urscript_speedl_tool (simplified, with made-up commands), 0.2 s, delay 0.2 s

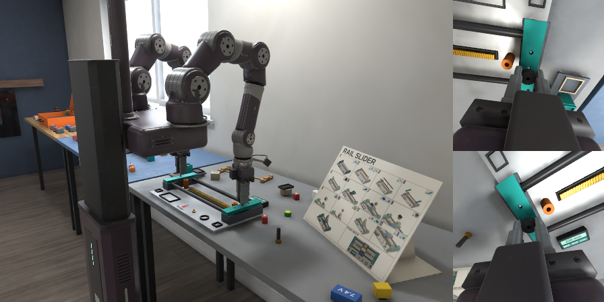R 53 481 1211, -1 100 -1, -33 0 94, 25. L -209 482 1553, 0 100 0, -57 0 82, 25. Base. Camera 567, 0 24 97, 100 1 0

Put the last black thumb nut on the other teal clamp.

right: speedl(in_tool([0.002, -0.003, -0.045, 0.00, 0.00, 0.00]), a=5)
right: rq_move(254)
left: speedl(in_tool([0.001, 0.002, -0.003, 0.00, 0.00, 0.00]), a=5)
left: rq_move(255)
set_base([0.000, 0.000, 0.00])
